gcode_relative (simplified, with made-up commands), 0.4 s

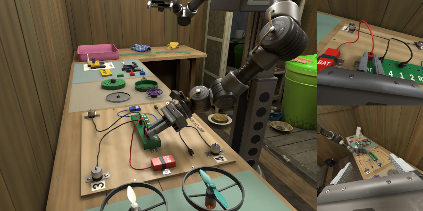R 424 -164 441, 25 94 -25, 97 -24 7, 110. L 551 484 55, 87 15 -46, 17 -99 0, 15. Base. Camera 611 1132 449, -13 -90 -41, -99 14 0

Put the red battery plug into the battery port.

T2 G91 G1 X-0.7 Y-0.2 Z-1.7 A0.0 B0.0 C0.0 S0.0
